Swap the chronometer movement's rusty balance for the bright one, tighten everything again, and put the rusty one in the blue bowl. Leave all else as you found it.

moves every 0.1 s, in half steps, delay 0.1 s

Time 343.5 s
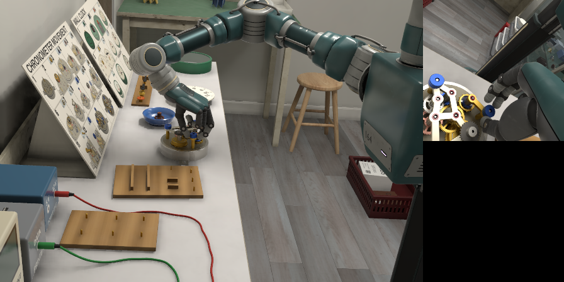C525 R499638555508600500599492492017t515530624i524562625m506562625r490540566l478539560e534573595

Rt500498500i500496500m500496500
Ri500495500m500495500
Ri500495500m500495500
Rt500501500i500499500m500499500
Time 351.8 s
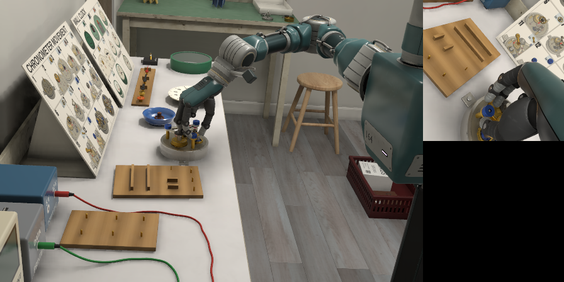C525 R499637555497600498413496451022t515528624i523565625m507566625r490540566l479539559e583586622

R500500500496416499500
R501498498496412499500
R501498498496404499500
R500498497496394499500
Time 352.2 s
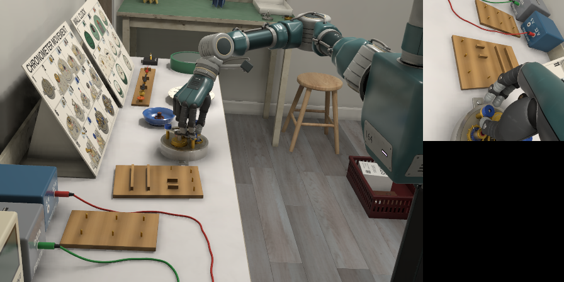C525 R499637556500600494455495411022t515528624i523565625m507566625r490540566l479539559e577584621

R500500497496388499500
R501502496496384499500e388472446
R503502497496384499500
R501502498496384499500e400480432
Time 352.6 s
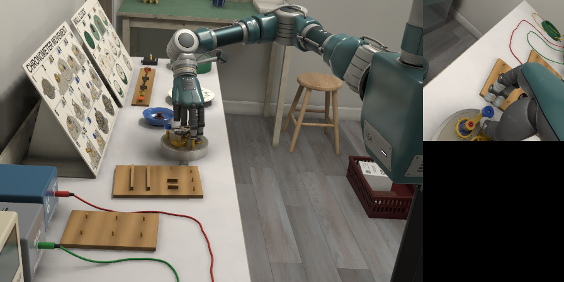C525 R499637555505600493528492404022t515528624i523565625m507566625r490540566l479539559e558578614

R501504498497386497500
R501502498498386499500e420482428
R504502498500398500500
R504502498501418498500
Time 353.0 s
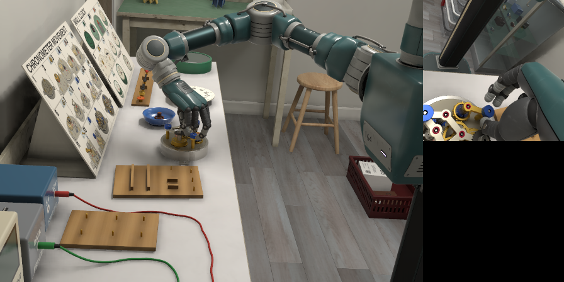C525 R498638555510599495588489454022t515528624i523565625m507566625r490540566l479539559e539575600

R504502501501450498500
R503500500501478498500
R503498500502494501500
Ri500499500m500499500
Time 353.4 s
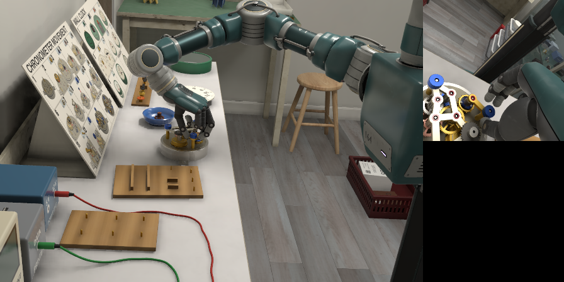C525 R499638555512599499599488491022t515528624i523565625m507566625r490540566l479539559e534574594

Rt500504500i500495500m500495500
hold
Rt500499500i500495500m500495500
Ri500495500m500495500
